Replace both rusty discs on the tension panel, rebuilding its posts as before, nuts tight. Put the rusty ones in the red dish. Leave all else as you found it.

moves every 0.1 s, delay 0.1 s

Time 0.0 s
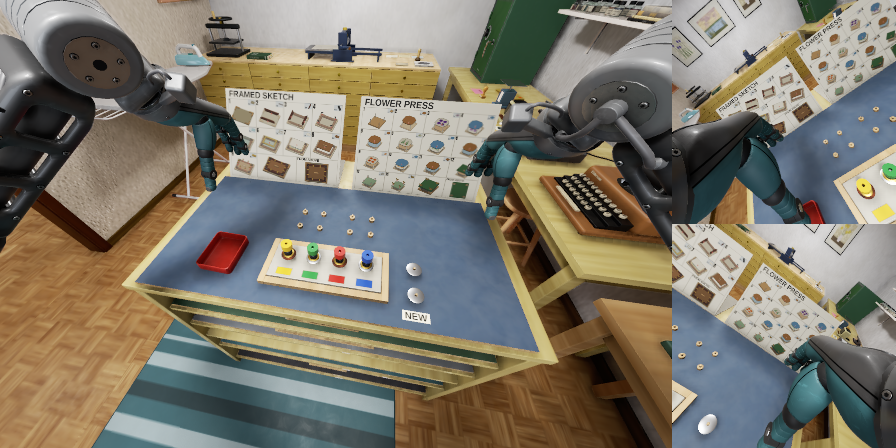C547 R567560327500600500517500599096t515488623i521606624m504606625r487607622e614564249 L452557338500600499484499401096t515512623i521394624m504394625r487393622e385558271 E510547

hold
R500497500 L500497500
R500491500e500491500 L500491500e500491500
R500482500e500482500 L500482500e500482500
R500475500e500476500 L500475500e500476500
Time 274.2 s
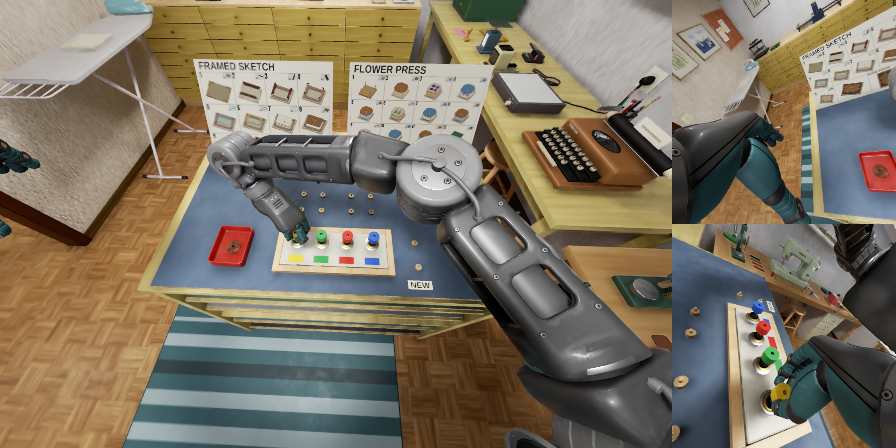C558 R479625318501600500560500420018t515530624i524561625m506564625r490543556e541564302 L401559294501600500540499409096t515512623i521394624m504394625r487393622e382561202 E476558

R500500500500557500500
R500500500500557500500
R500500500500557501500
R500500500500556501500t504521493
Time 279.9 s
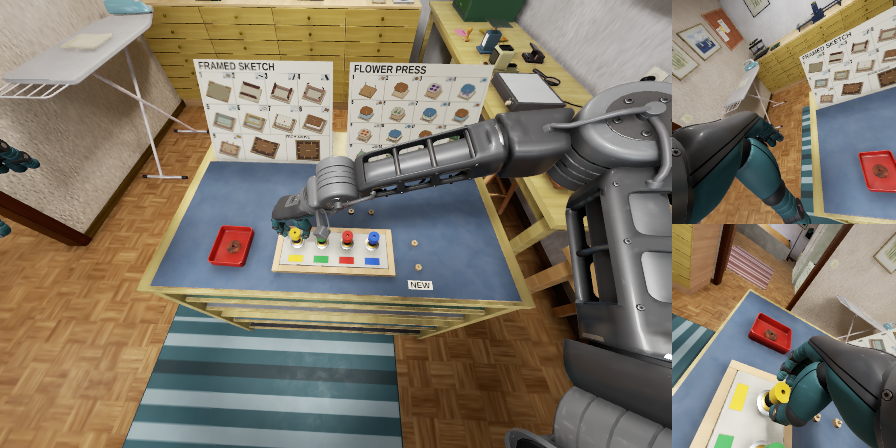C558 R479625318500600500405500530034t515523625i524571626m507571625r490540566e587549303 L401559294501600500540499409096t515512623i521394624m504394625r487393622e382561202 E476558

Rt500506500i500494500m500495500
Ri500494500m500495500
Rt500505500i500494500m500495500
Rt500500499i500494500m500495500
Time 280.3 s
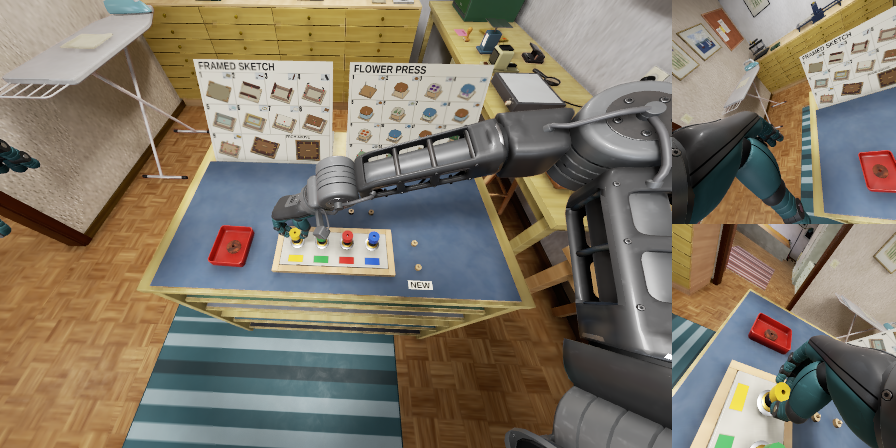C558 R479625318500600500405500530023t515527625i524565626m507566626r490540566e587548303 L401559294501600500540499409096t515512623i521394624m504394625r487393622e382561202 E476558

Rt500501500i500498500m500499500
Rt501509497i499496498m500497498
Rt501518495i499493497m499494497r500500497
R500500500500501500500t502524492i498489496m499490496
R500500500500509500500t502522493r500500497
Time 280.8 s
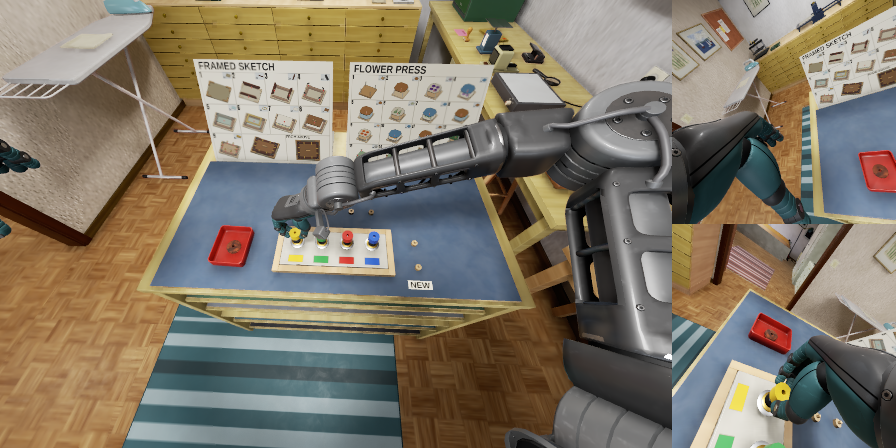C558 R479626318500600500405500530020t515528624i524563625m506564625r490540565e587548303 L401559294501600500540499409096t515512623i521394624m504394625r487393622e382561202 E476558

R500500500500520500500r500500497
R500500500500531499500e492502502
R499500500500540500500r500500497e489515507
R499500501500546500500
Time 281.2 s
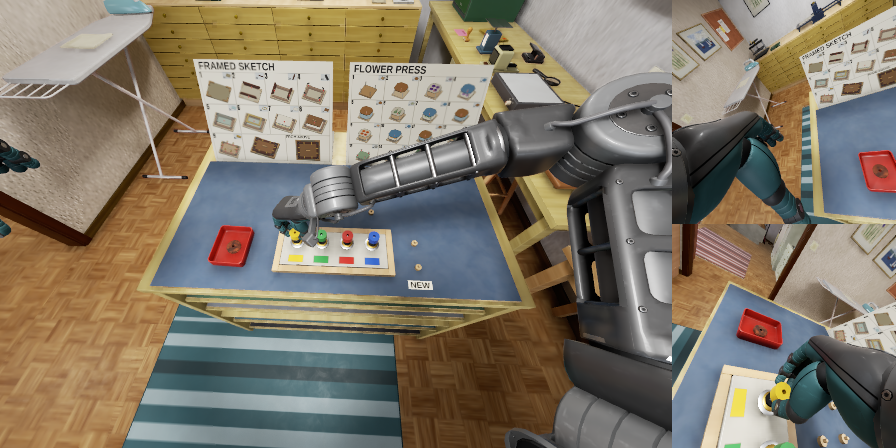C558 R479626318501600500419501559019t515529624i524563625m506564625r490540561e584549304 L401559294501600500540499409096t515512623i521394624m504394625r487393622e382561202 E476558

R499500501500551500500r500501497
R499500501500555500500
R499500501500557500500
R500500500500557499500r500501498e447499495
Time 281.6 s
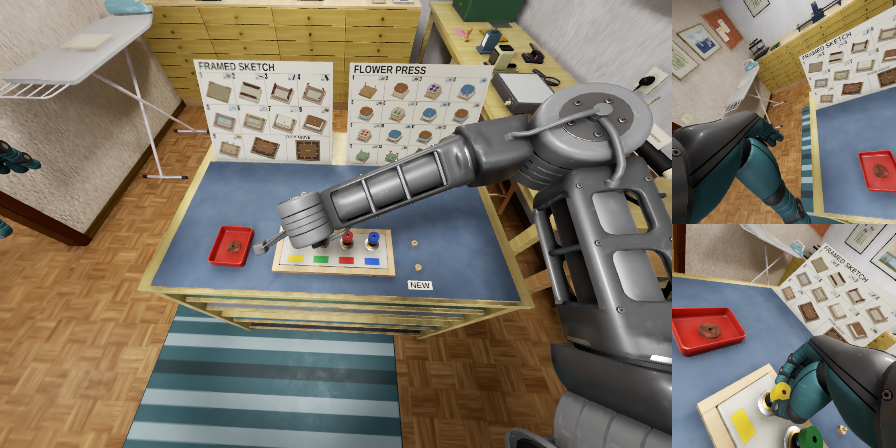C558 R479626318500600499480501598019t514529624i524563625m506564625r490541557e568550305 L401560294501600500540499409096t515512623i521394624m504394625r487393622e382561202 E476558

R500500500500557499500e448500492
R500500500500557499500
R500500500500557499500
R500500500500557499500
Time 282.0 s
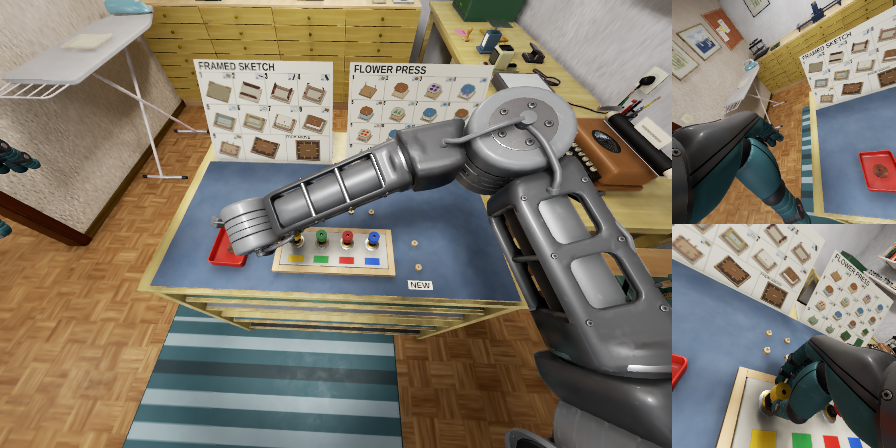C558 R479626318500600500557500582019t514529624i524563625m506564625r490542556e549552302 L401559294500600500540499409096t515512623i521394624m504394625r487393622e382561202 E476558

R500500500500557500500e467509490
R500500500500556500500e472507490
R500500500500556500500e478506491
R500500500500556500500
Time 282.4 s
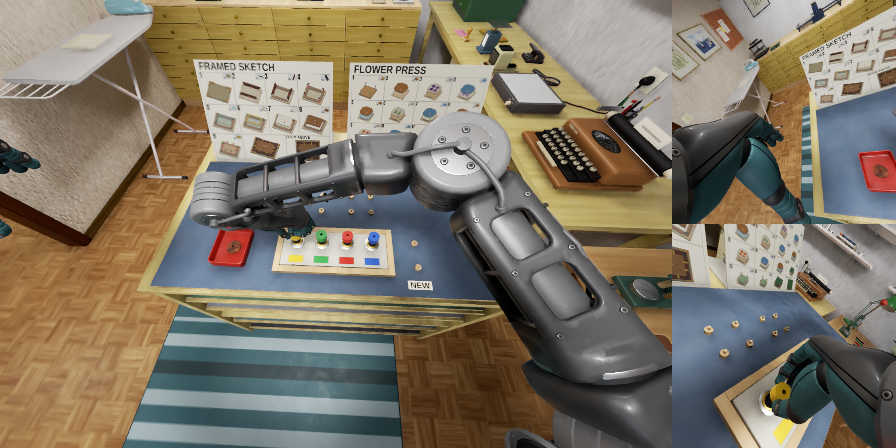C558 R479626318500600500599500515019t514530624i524563625m506564625r490542556e537556299 L401559294500600500540499409096t515512623i521394624m504394625r487393622e382561202 E476558

R500500500500556500500
R500500500500556500500
R500500500500556500500
R500500500500556500500
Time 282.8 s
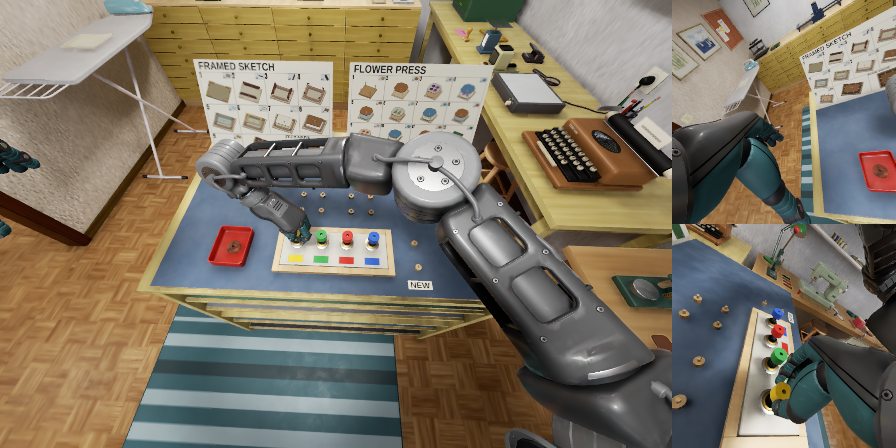C558 R479625318500600500580500439019t515530624i524563625m506564625r490542556e537563300 L401559294501600500540499409096t515512623i521394624m504394625r487393622e382561202 E476558

R500500500500556500500
R500500500500556500500e539498514
R500500500500556500500
R499500500500556500500
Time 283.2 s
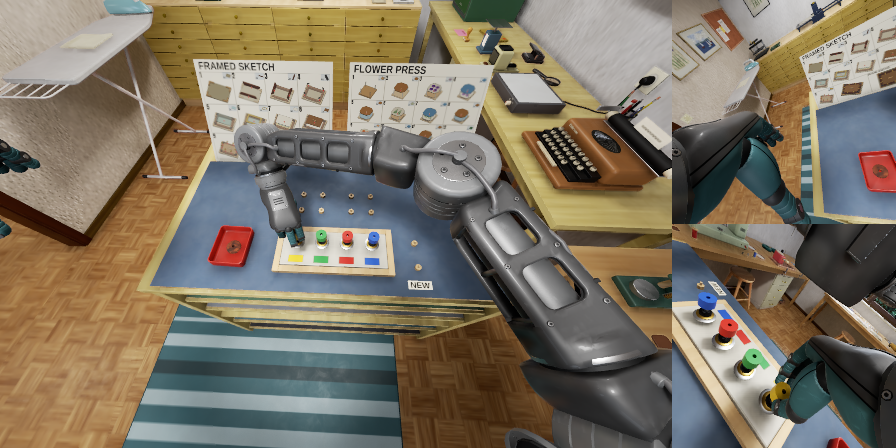C558 R479626318501600500512500401019t515530624i524563625m506564625r490542556e552563306 L401559294501600500540499409096t515512623i521394624m504394625r487393622e382561202 E476558

R499500500500557500500
R499500500500557500500e554485503
R499500500500557501500
R499500500500555501500
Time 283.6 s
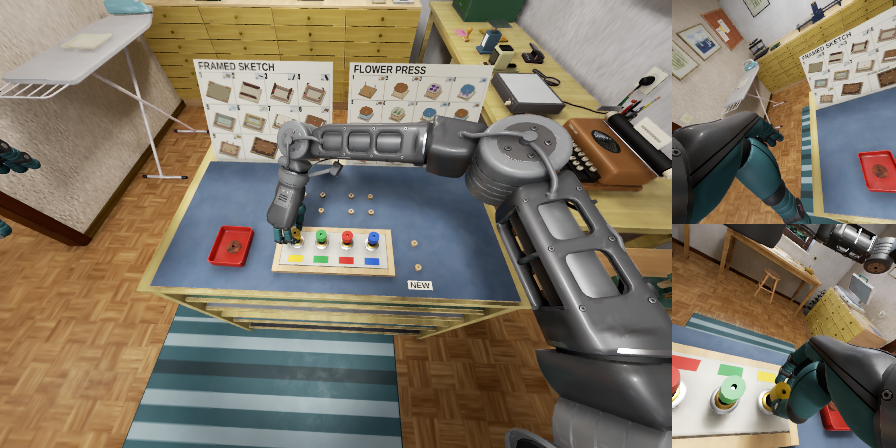C558 R479626318501600500445501417019t515530624i524563625m506564625r490542556e569559308 L401559294501600500540499409096t515512623i521394624m504394625r487393622e382561202 E476558

R499500500500554501500
R499500500500550500500
R499500500500541500500e497449481
R499500500500530501500
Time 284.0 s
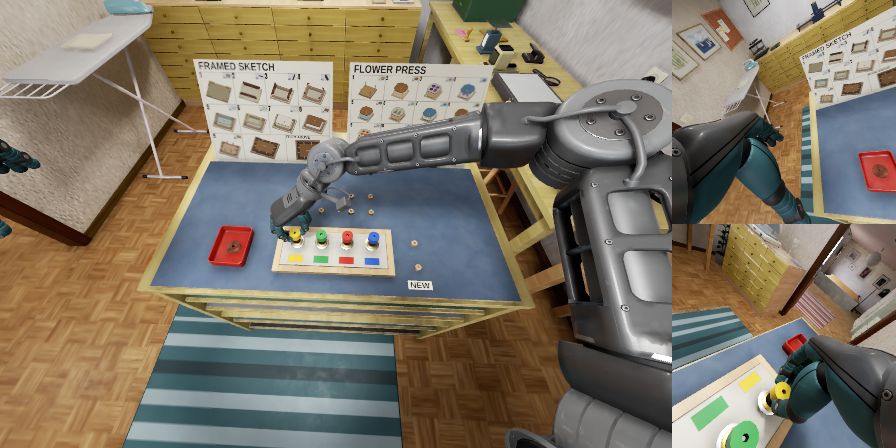C558 R479626318501600500402501478019t515530624i524563625m506564625r490542556e582546303 L401559294501600500540499409096t515512623i521394624m504394625r487393622e382561202 E476558

R499500500500517501500
hold
hold
Rt503519494r500501500
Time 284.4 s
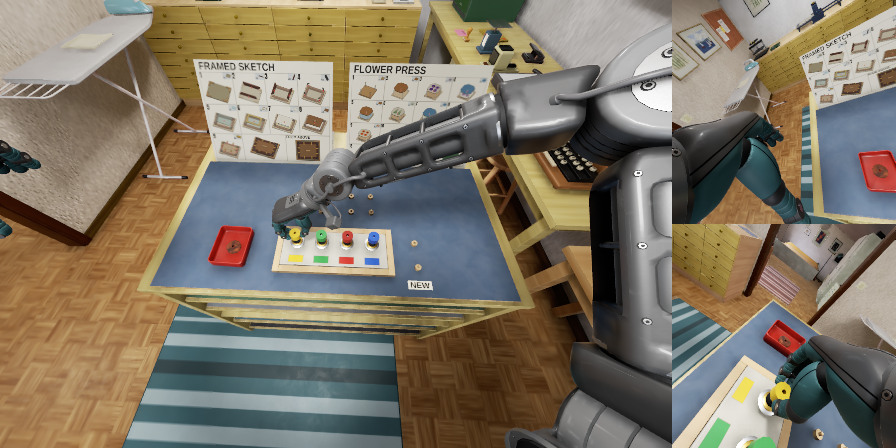C558 R479626318500600500400500506019t515530624i524563625m506564625r490542556e578533298 L401560294501600500540499409096t515512623i521394624m504394625r487393622e382561202 E476558

Rt501509498i499495499m500496499
R499500500500498500500t500499500i500501500m500501500r500499500
R500500500500493500500t500498500i500503500m500502500r500499500
R500500500500487500500t500497500i500505500m500504500
R500500500500473500500t500495500i500507500m500506500r500499503
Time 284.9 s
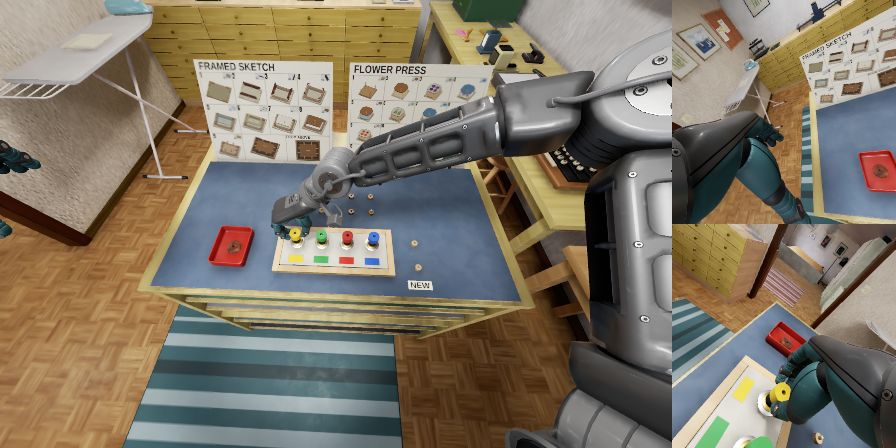C558 R479626318500600500400500500023t515527624i524565625m506566625r490542556e579535299 L401559294501600500540499409096t515512623i521394624m504394625r487393622e382561202 E476558

R500500501500459500500t500495500r500499505
R501501502500451500500t500497500i500503500r500500507
R500500501500447500500m501501500r500499506
R500500500500446500500t500501500r500499505
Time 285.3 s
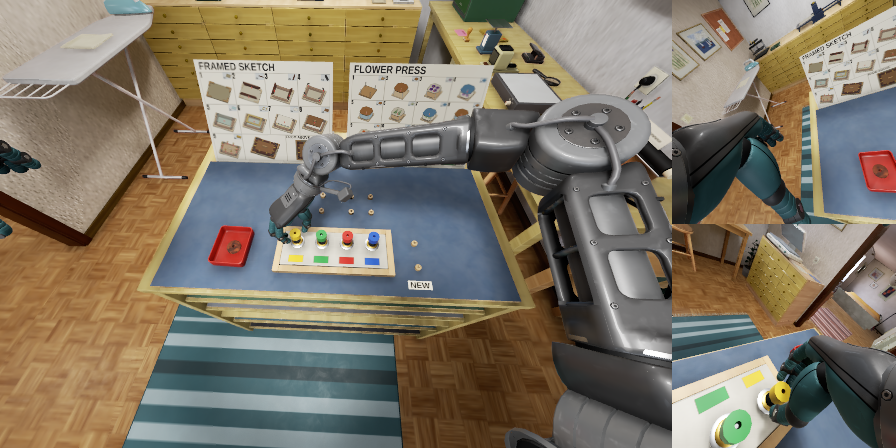C558 R479626318501600500417501445034t515522624i524571626m506571625r490541562e580553306 L401559294500600500540499409096t515512623i521394624m504394625r487393622e382561202 E476558

R500500499500446500500
R500501499500446500500
R500501500500445500500
R500500500500445499500
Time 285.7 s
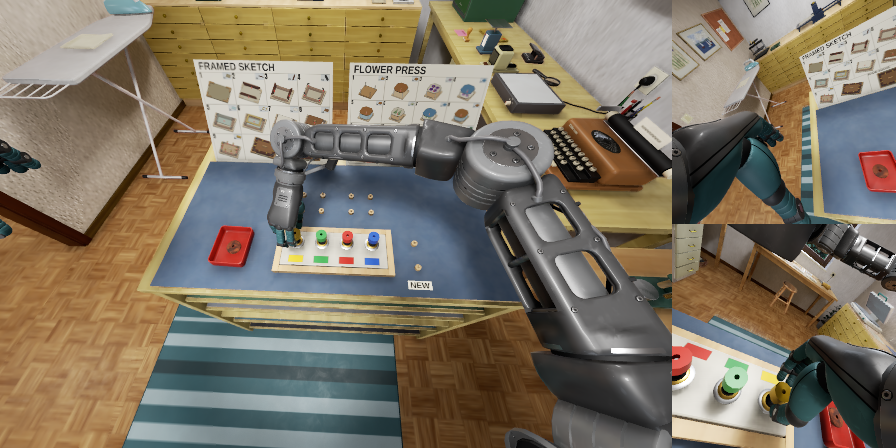C558 R479626318499600500479499402033t515523624i524571626m507571625r490540566e562563307 L401559294500600500540499409096t515512623i521394624m504394625r487393622e382561202 E476558

R499500500501446499500
R499500500501446499500e457497484
R500500500501446499500
R500499501502445500500
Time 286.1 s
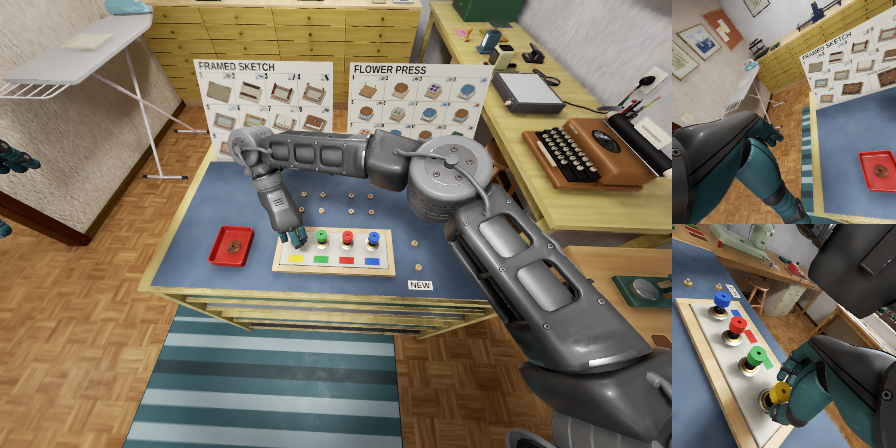C558 R479626318500600498553499415033t515523624i524571626m507571625r490540566e543565303 L401559294500600500540499409096t515512623i521394624m504394625r487393622e382561202 E476558

R500499501502445500500
R500500501501446500500
R500500500501446500500
R500500500501446500500e506479499
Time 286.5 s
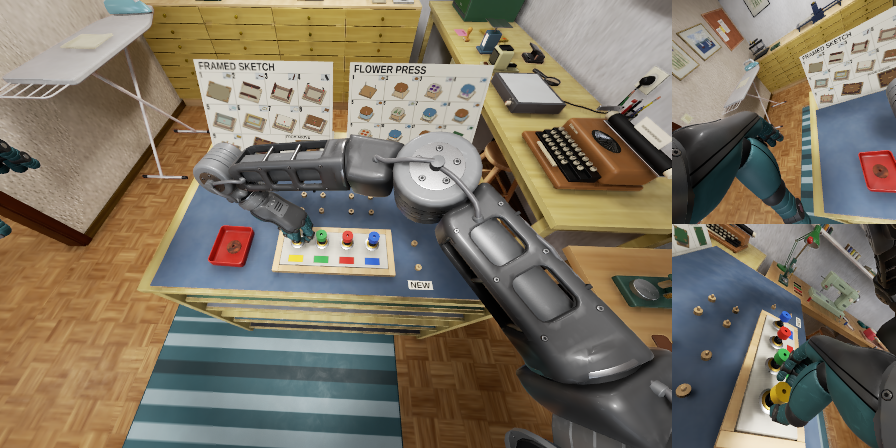C558 R479626318500600499599500486033t515523624i524571626m507571625r490540566e536559299 L401559294501600500540499409096t515512623i521394624m504394625r487393622e382561202 E476558

R500499500501446500500
R500500500500446500500
R500500500500446500500
R500500500500447500500
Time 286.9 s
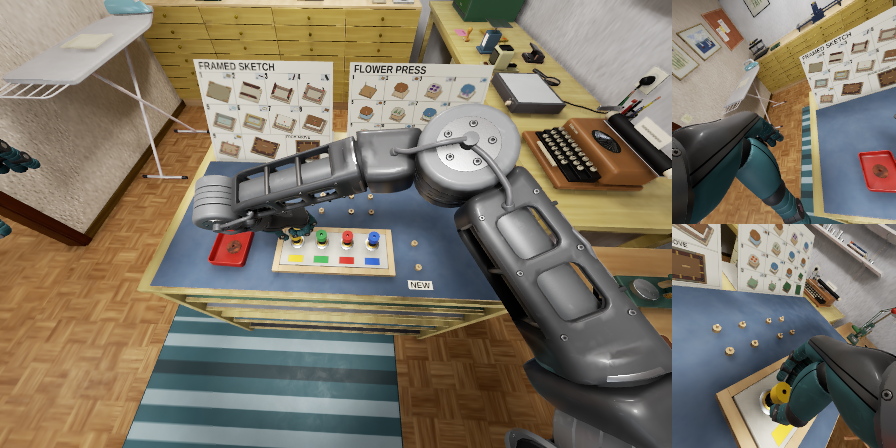C558 R479626318500600500581500559033t515523624i524571626m507571625r490540566e544550300 L401559294501600500540499409096t515512623i521394624m504394625r487393622e382561202 E476558

R500499500500447500500e532482505
R500500500500446500500
R500500499500446500500
R501500499500447500500
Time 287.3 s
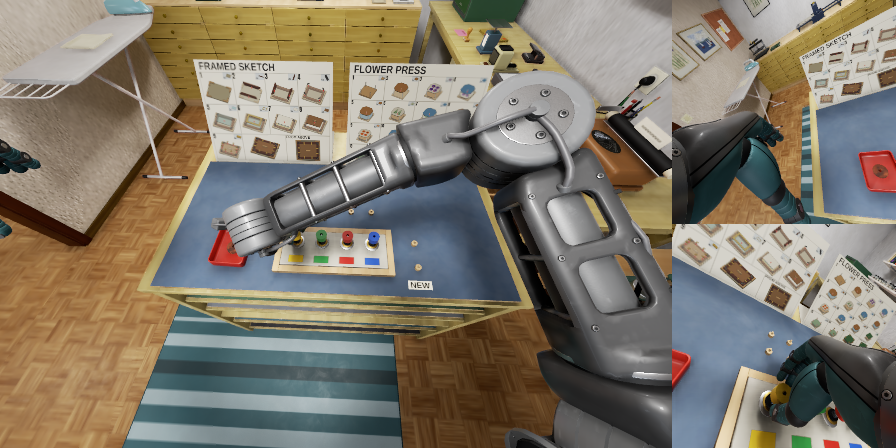C558 R479626318501600500517500599033t515523624i524571626m507571625r490540566e559545302 L401559294501600500540499409096t515512623i521394624m504394625r487393622e382561202 E476558

R500499500500447500500e548497504
R501500500499447500500
R501500500499447501500
R501500500500452501500e538507500
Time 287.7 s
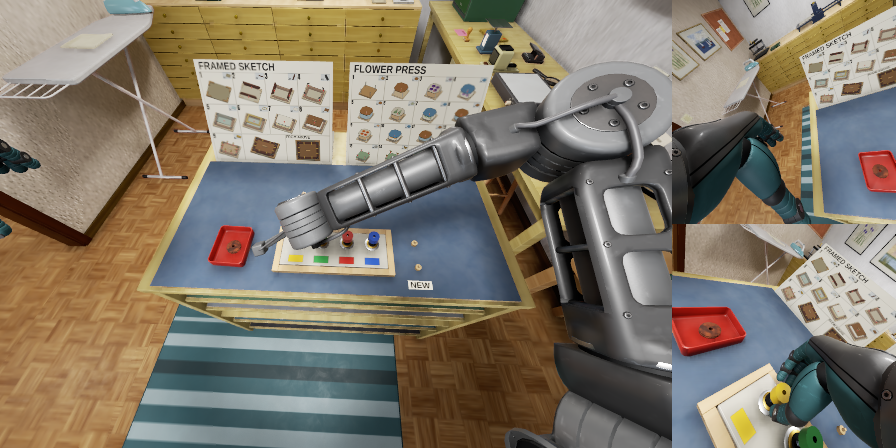C558 R479626318501600500444501583033t515523624i524571626m507571625r490540566e578545304 L401559294501600500540499409096t515512623i521394624m504394625r487393622e382561202 E476558

R500501501500458501500e524499497
R500500501499463500500
R500499502500469500500
R500500501500477501500
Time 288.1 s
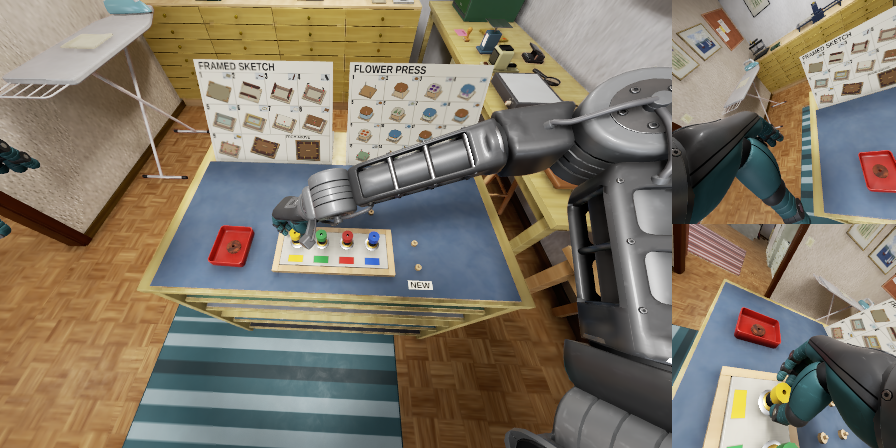C558 R479626318501600500411501546033t515523624i524571626m507571625r490540566e585545303 L401559294501600500540499409096t515512623i521394624m504394625r487393622e382561202 E476558

R499501500500487501500
R500500501500495500500
hold
R500500500
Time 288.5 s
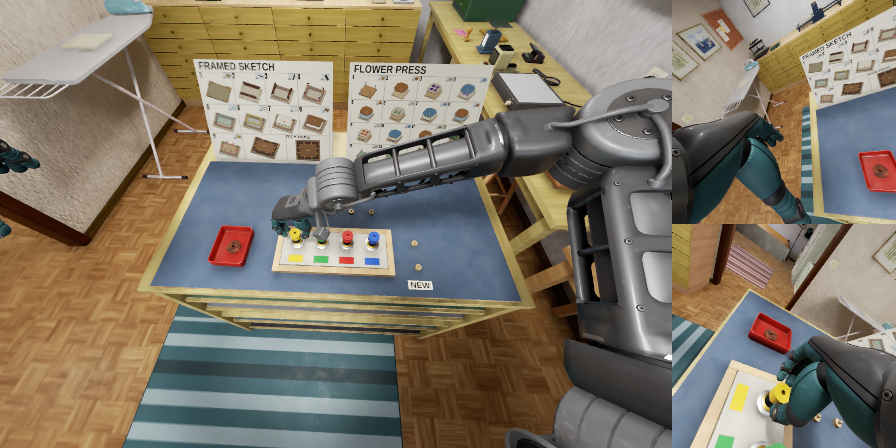C558 R479626318500600500405500531033t515523624i524571626m507571625r490540566e587548303 L401559294501600500540499409096t515512623i521394624m504394625r487393622e382561202 E476558

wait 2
Rt500505500i500495500m500495500
hold
Rt500505500i500494500m500495500
Rt500499500i500494500m500495500
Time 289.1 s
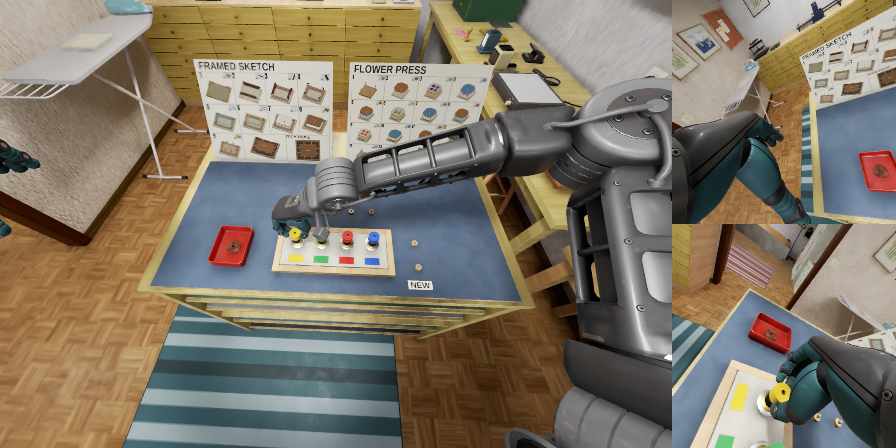C558 R479626318500600500405500531026t515526625i524567626m507567625r490540566e587548303 L401559294501600500540499409096t515512623i521394624m504394625r487393622e382561202 E476558

Ri500494500m500495500
Ri500496500m500495500
Rt501506499i499497499m500498499
Rt501515497i499494498m499495498r500501498
Rt502522494i498490496m499492495r500500497
Rt502522493i498489496m499490495r500500497
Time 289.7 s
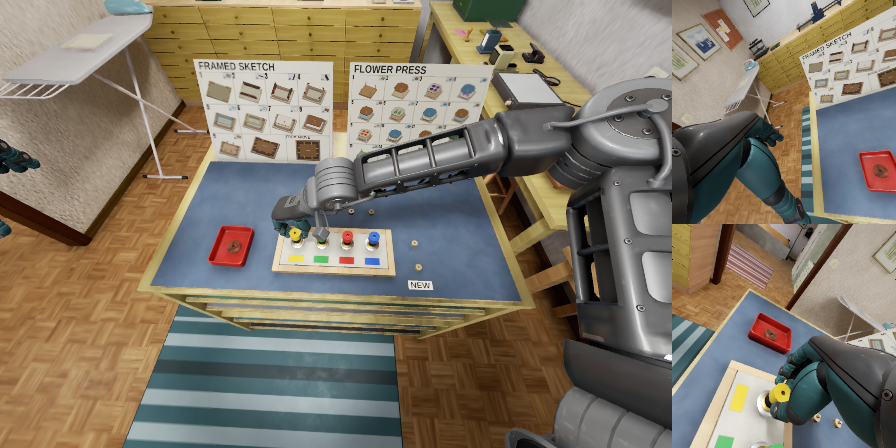C558 R479626318500600500405500531021t515527624i524562626m506563626r490540565e587548303 L401559294501600500540499409096t515512623i521394624m504394625r487393622e382561202 E476558

R500500500500505500500t503522493i498488496m500489495r500500497
R500500500500515500500m500490496r500500497
R500500499500527499500r500500497e492495500
R500500499500537500500r500500497e492510505
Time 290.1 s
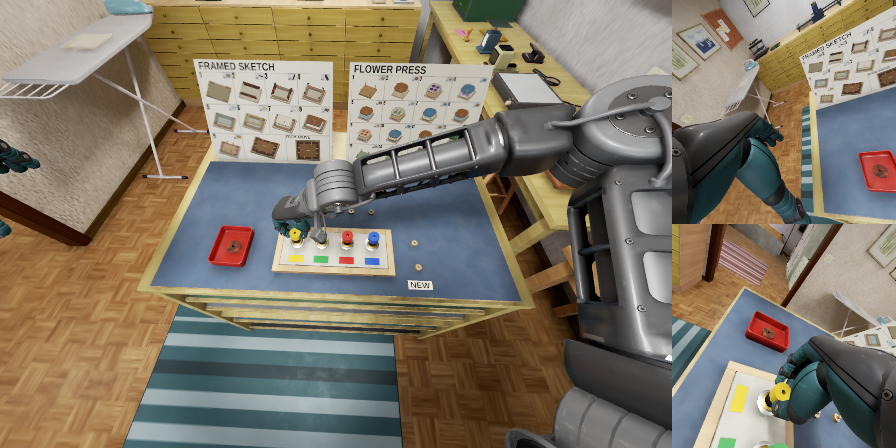C558 R479626318500600500408500539019t514528624i524562625m506562625r490540561e586546303 L401559294501600500540499409096t515512623i521394624m504394625r487393622e382561202 E476558

R500500500500543500500
R500500500500549500500i498487496r500501498
R499500500500554500500
R499500500500557500500
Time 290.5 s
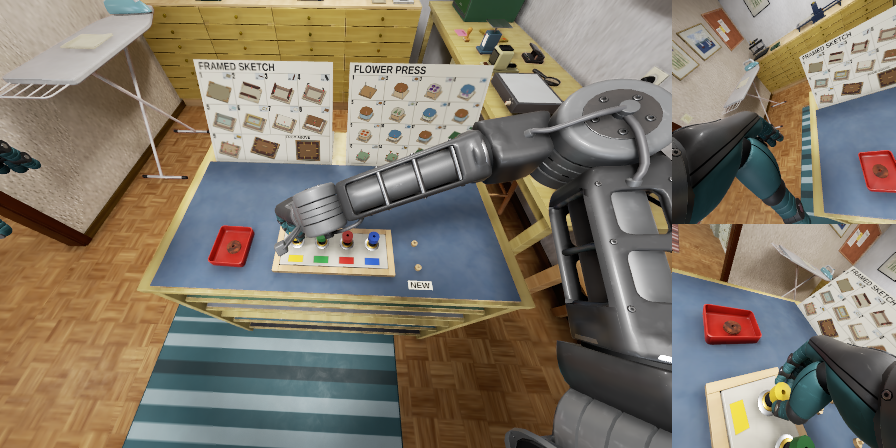C558 R479626318501600499445501584019t514528624i524562626m506562625r490541558e579548305 L401559294501600500540499409096t515512623i521394624m504394625r487393622e382561202 E476558

R499500500500557499500i498488496r500501499
R499500500500557499500e447501493
R499500500500557499500
R499500500500557499500r499501499
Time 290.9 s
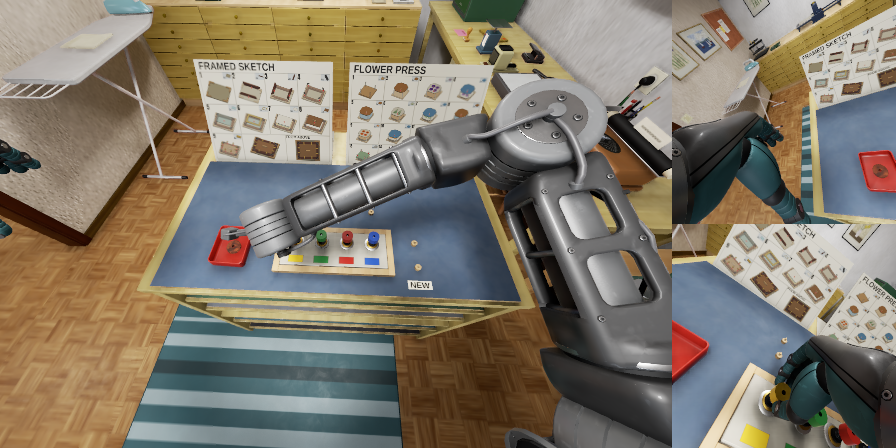C558 R479626318500600500532500595019t513528624i524562626m506562625r490542557e554549303 L401560294501600500540499409096t515512623i521394624m504394625r487393622e382561202 E476558

R499500499500557499500e461514492
R499500499500557500500
R499501500499557500500e470512491
R499500500499556500500
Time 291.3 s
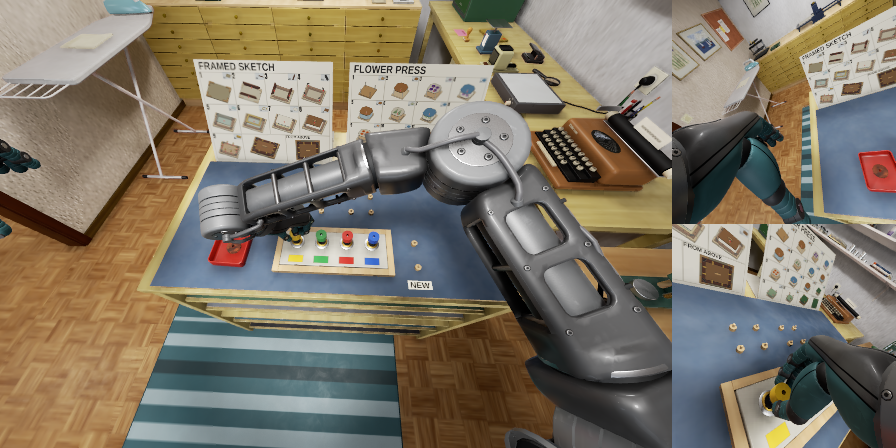C558 R479626318500600501591500543019t513528624i524562626m506562625r489543556e540554300 L401559294501600500540499409096t515512623i521394624m504394625r487393622e382561202 E476558

R499500500500556500500e482514495
R499500500499557500500
R499500500499557500500
R499500500499557500500t506521494
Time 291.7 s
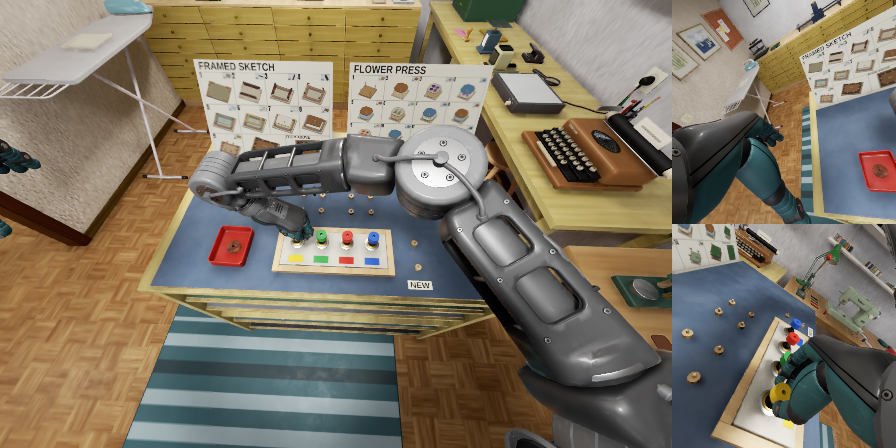C558 R479626318501600500594499465019t513528624i524562626m506563625r489543556e536561299 L401559294501600500540499409096t515512623i521394624m504394625r487393622e382561202 E476558

R499500500500557501500
R499500500500557501500
R500500501499557501500e535500514
R500501501499557501500
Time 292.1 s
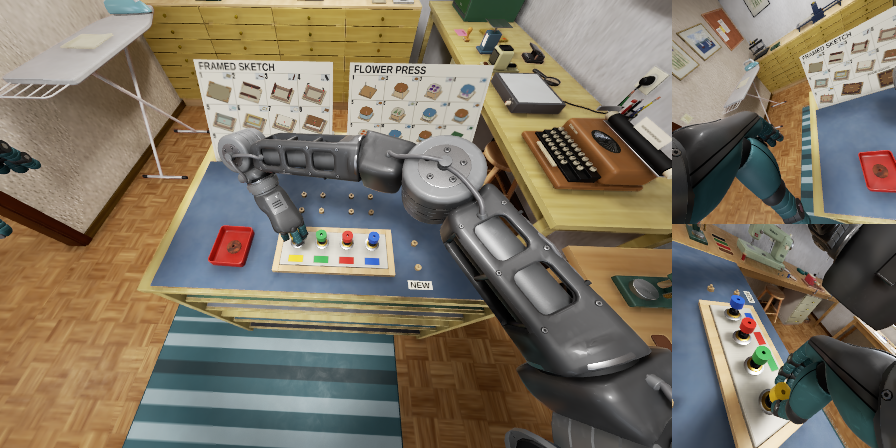C558 R479626318501600501540500408019t515528624i524562626m506562625r489543556e545564304 L401560294501600500540499409096t515512623i521394624m504394625r487393622e382561202 E476558

R500500501500558501500e553498514
R500500501500558501500
R500500500499557501500
R500500500499557501500t503521493i498487495m499490496
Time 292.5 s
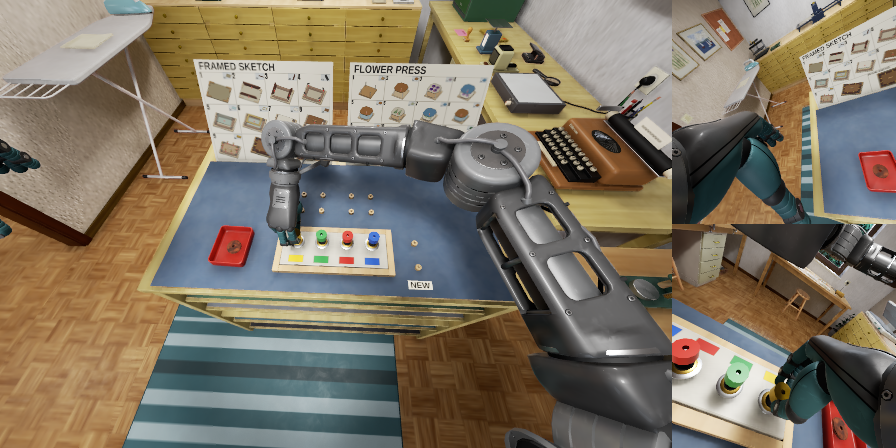C558 R479626318502600501471501404019t515528624i524562626m506562625r489543556e561563307 L401559294501600500540499409096t515512623i521394624m504394625r487393622e382561202 E476558

R500500500500557501500
R500500500500555502500
R500500500500552502500e525461488
R500500500500545501500
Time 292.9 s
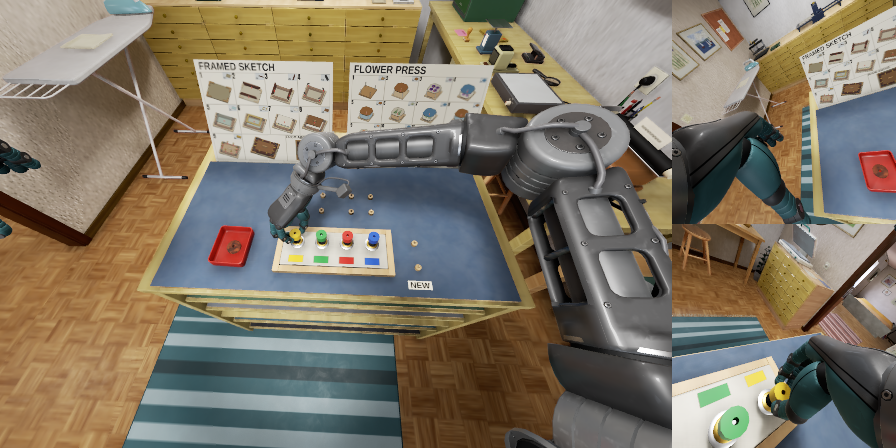C558 R479626318502600500411502454019t515528624i524562625m506562625r489543556e580555306 L401559294501600500540499409096t515512623i521394624m504394625r487393622e382561202 E476558

R500500499500536501500e491449481
R500500499500523501500
Rt503522493i498488496m500492497
R500500500500503500500
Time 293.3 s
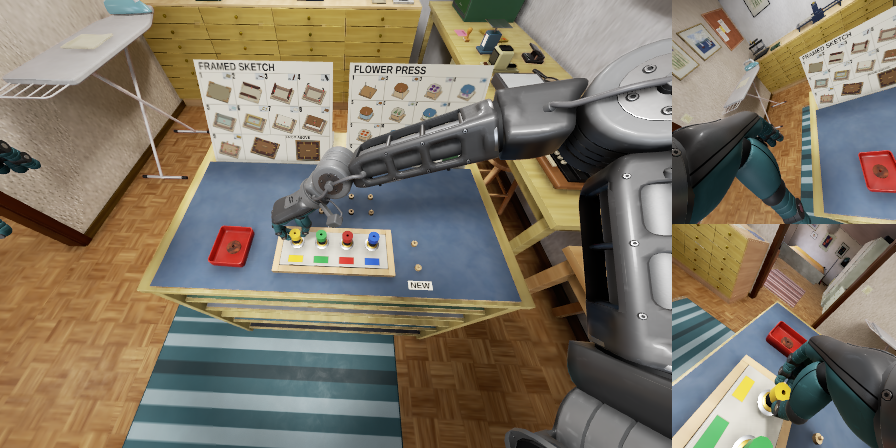C558 R479626318500600500400500504019t514528624i524562625m506562625r489543556e580537300 L401559294501600500540499409096t515512623i521394624m504394625r487393622e382561202 E476558

hold
hold
Rt504521493
R500500500500499500500t502510498i499494499m500496499
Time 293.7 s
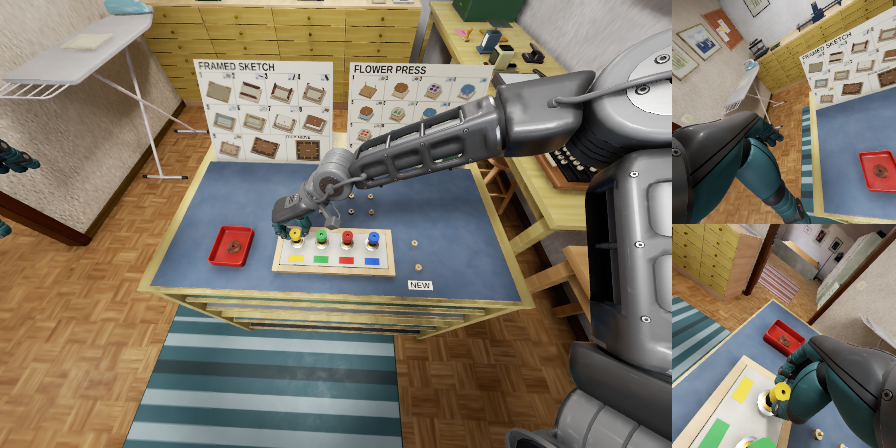C558 R479626318500600500400500507019t514528624i524562625m506562625r489543556e579535299 L401559294501600500540499409096t515512623i521394624m504394625r487393622e382561202 E476558

R500500500500498500500t500499500i500501500m500501500
R500500500500493500500t500498500i500502500m500502500
R500501500500487500500t500496500i500504500m500504500
R500501500499474500500t500494500i500508500m500508500r500499503
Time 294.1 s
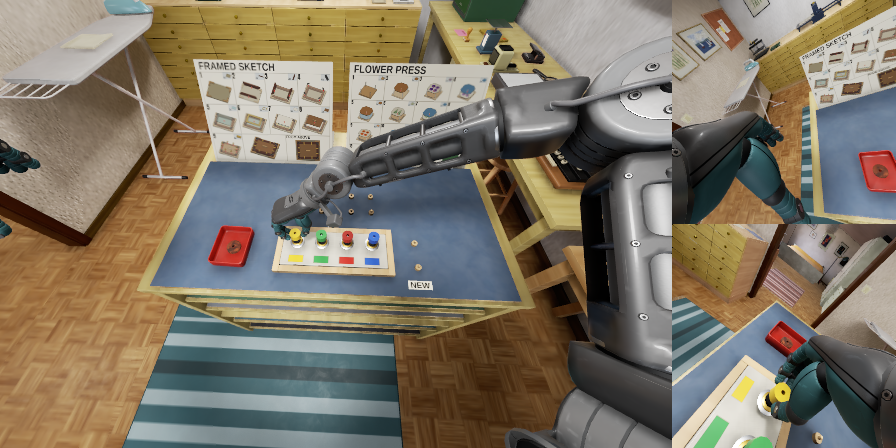C558 R479626318501600500400501500023t514526624i524564626m506564625r489543556e580537300 L401559294501600500540499409096t515512623i521394624m504394625r487393622e382561202 E476558

R500500500500461500500t501496500r500499505
R501500501500452500500t501499500i499504500r501499505
R500500500500448500500r501499506
R500500500499446500500
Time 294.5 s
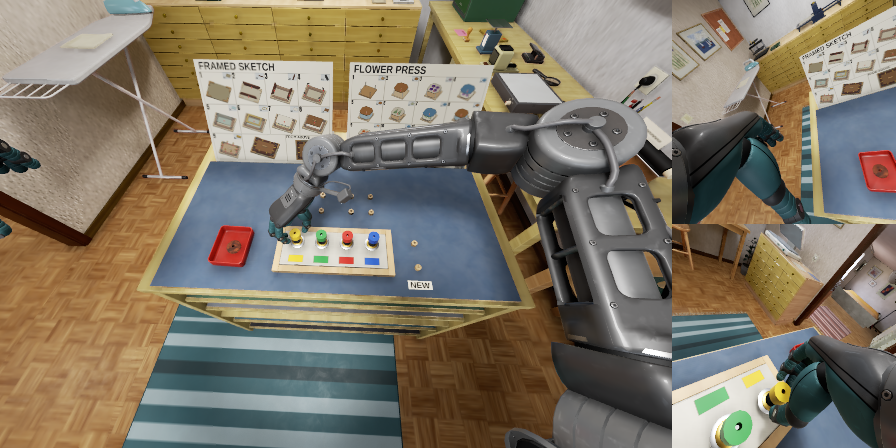C558 R479626318501600500421501438034t515522624i524571626m506571625r490541562e577558307 L401559294500600500540499409096t515512623i521394624m504394625r487393622e382561202 E476558

R500500500499446500500r500499504
R500500500500446500500
R500500500500446500500e446506493
R500500500501445500500
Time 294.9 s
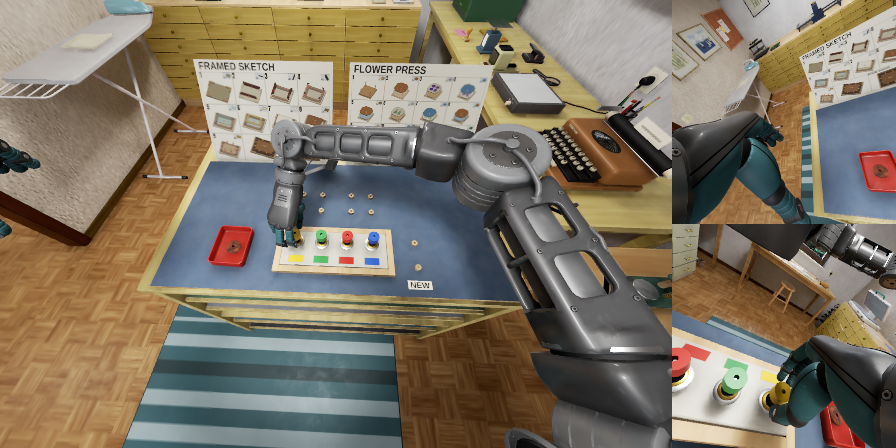C558 R479626318500600499486499401034t515522624i523571626m506571625r490540566e557564307 L401559294500600500540499409096t515512623i521394624m504394625r487393622e382561202 E476558

R500500500501445500500
R500501500501446499500
R500501500501446499500
R499500501502446499500
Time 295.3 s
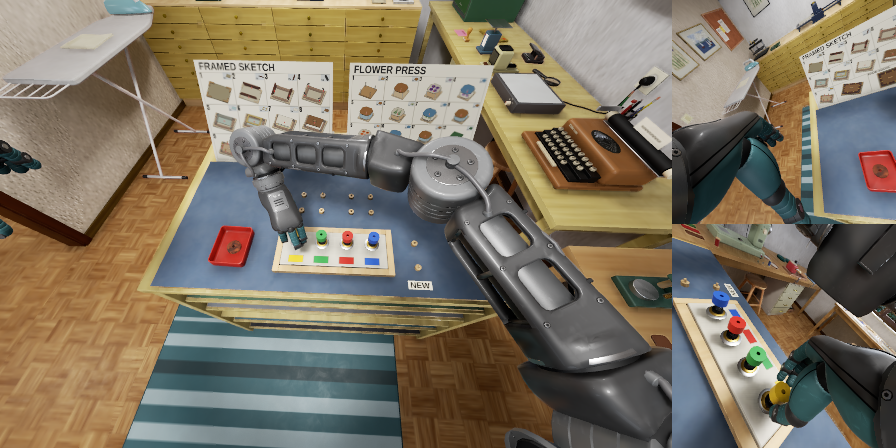C558 R479626318499600498559499419034t515522624i523571626m506571625r490540566e540565302 L401560294500600500540499409096t515512623i521394624m504394625r487393622e382561202 E476558

R500499501502445500500
R500499501502445500500e490478492
R500500501501446500500e496470492
R500500500501446500500
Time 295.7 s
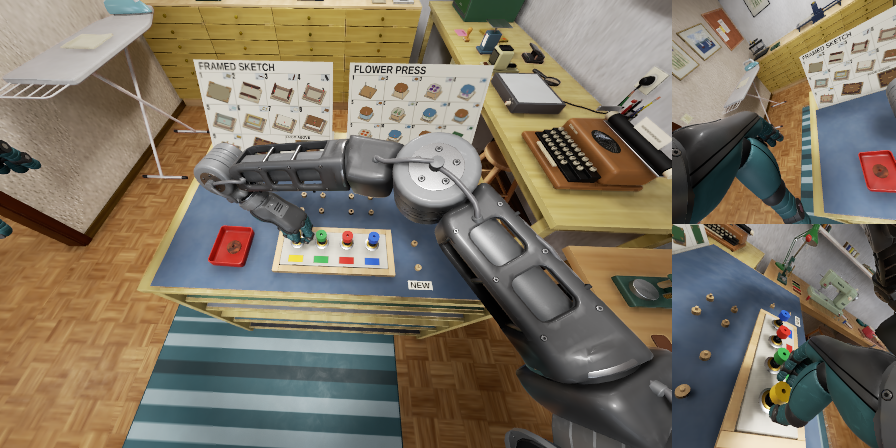C558 R479626318500600500597500475034t515522624i523571626m506571625r490540566e536561299 L401560294501600500540499409096t515512623i521394624m504394625r487393622e382561202 E476558

R500500500500446500500
R500500500500446500500
R500500500500447500500
R500500500500447500500
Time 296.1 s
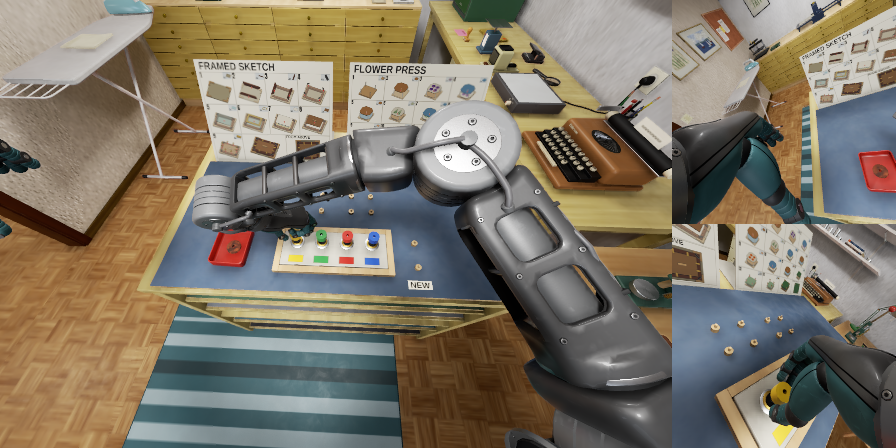C558 R479626318500600500587500549034t515522624i523571626m506571625r490540566e540551299 L401559294501600500540499409096t515512623i521394624m504394625r487393622e382561202 E476558

R500499500500446500500
R500499500500446500500
R500500499500447500500
R500500499500447500500
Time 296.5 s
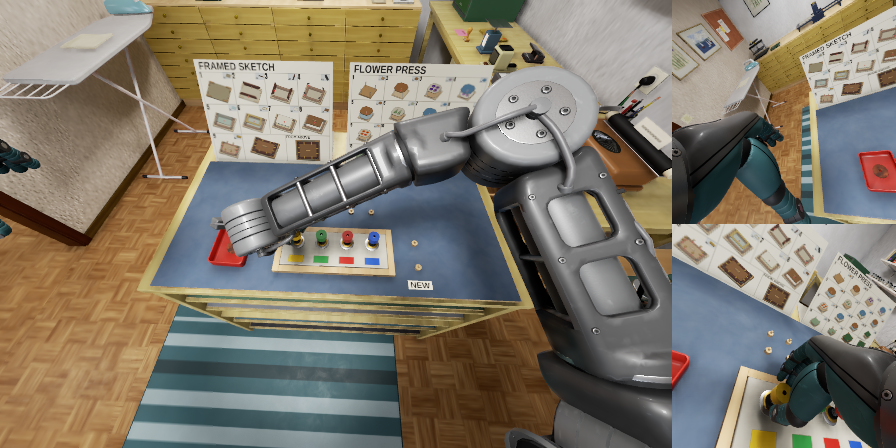C558 R479626318501600500519500598034t515522624i523571626m506571625r490540566e557543302 L401559294501600500540499409096t515512623i521394624m504394625r487393622e382561202 E476558

R500500500499446501500
R501500500499446501500
R501500500500447501500
R501500500500451501500
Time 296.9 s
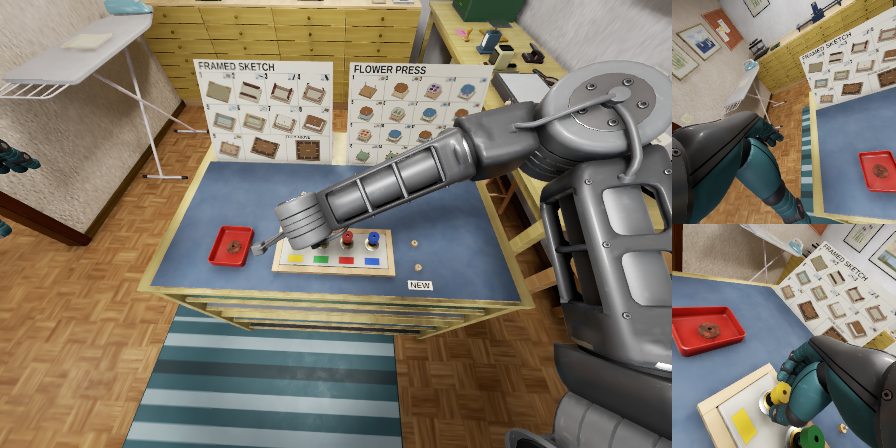C558 R479626318501600500445500583034t515522624i523571626m506571625r490540566e577545303 L401559294501600500540499409096t515512623i521394624m504394625r487393622e382561202 E476558

R501500501500458500500
R500500501499463500500
R500500501499469500500e511505500
R500500501500476501500
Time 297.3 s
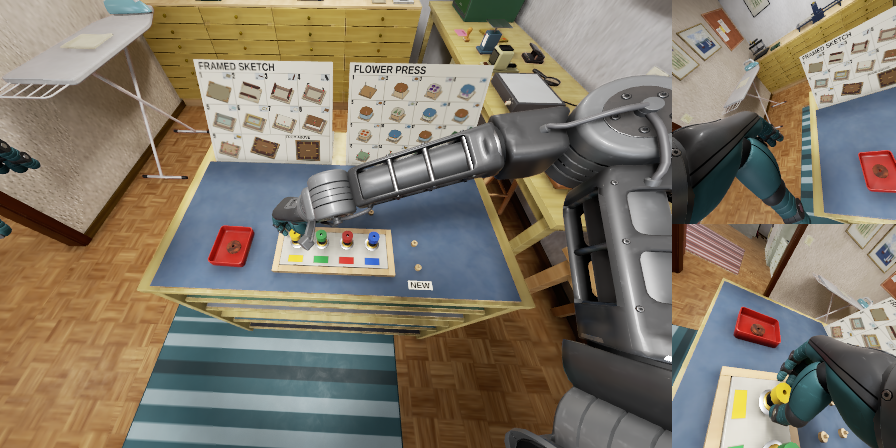C558 R479626317501600500412501547034t515522624i523571626m506571625r490540566e585547303 L401559294501600500540499409096t515512623i521394624m504394625r487393622e382561202 E476558

R500500501500486501500
R500501501500494500500
hold
hold
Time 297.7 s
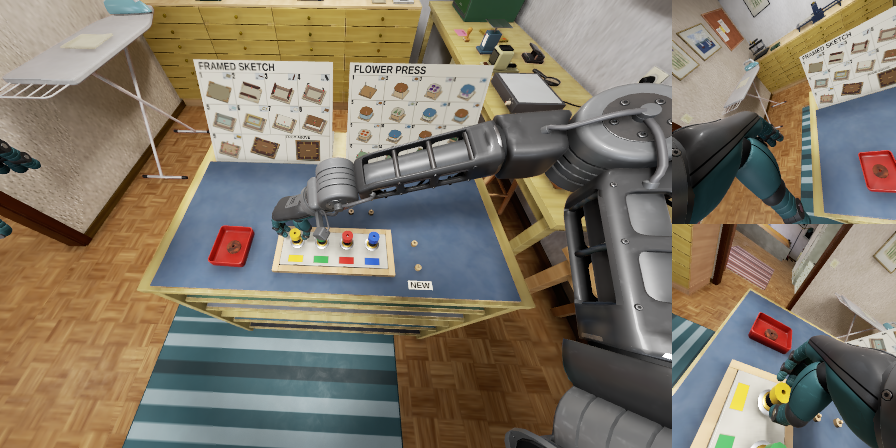C558 R479626318500600500405500530034t515522624i523571626m506571625r490540566e587549304 L401559294501600500540499409096t515512623i521394624m504394625r487393622e382561202 E476558

Rt500504500i500495500m501496500
Rt500505500i500494500m501495500
Rt500505500i500494500m500495500
Rt500505500i500494500m500494500
Rt500499500i500494500m500494500
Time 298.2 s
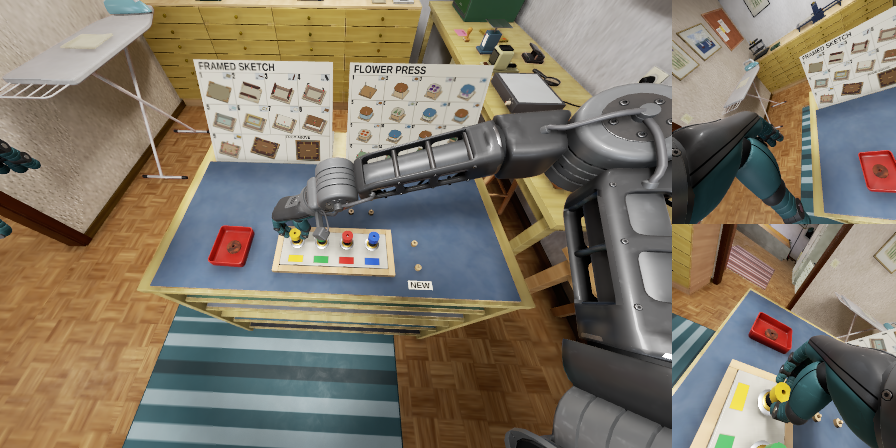C558 R479626318500600500405501530024t515526625i523565626m506566626r490540566e587549304 L401559294501600500540499409096t515512623i521394624m504394625r487393622e382561202 E476558

Rt500499500i500493500m500494500
Rt500508498i500496498m500497498
Rt501518495i499494497m499495497r500500498
R501500499500501500500t502525492i498491496m499492495r500500497
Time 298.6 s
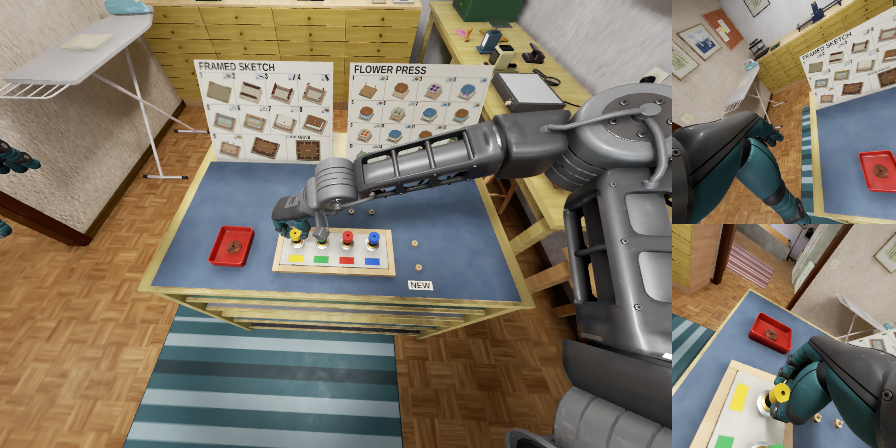C558 R479626318500600500405500530021t515526625i524561626m507563626r490540566e587549304 L401559294500600500540499409096t515512623i521394624m504394625r487393622e382561202 E476558

R500499500500509500500i498490497m499491496
R500500500500520500500i498489497m500490496r500500497
R499500500500531500500t503521494r500500497e491499501
R499499500500540500500i498489496e488513506
